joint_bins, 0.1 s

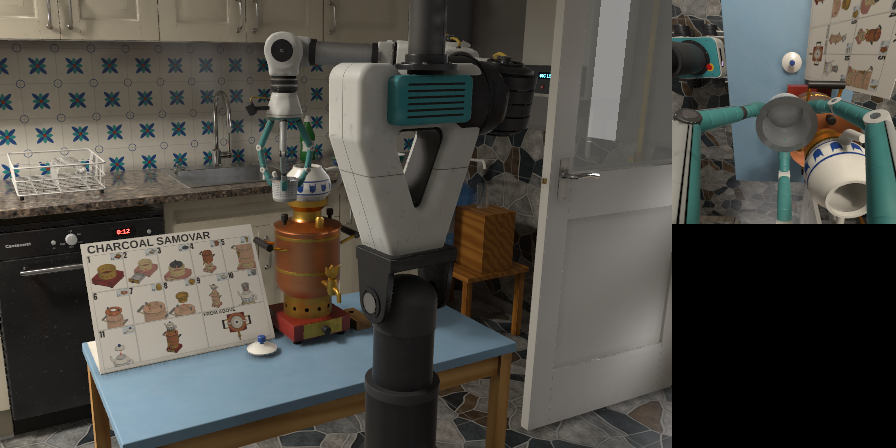R joints 99 33 -92 88 -83 93 -94, 536 -76 412, 0 0 -100, 86 -52 0, 52, tips 0 -30 199, 29 17 199, -29 17 199. Torso joints 480. Base. Camera -770 621 698, 82 -52 -25, -54 -84 1

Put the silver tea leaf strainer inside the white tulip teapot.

132 129 130 119 130 134 119 54 128 128 128 128 128 128 128 128 128 128 128 128 128
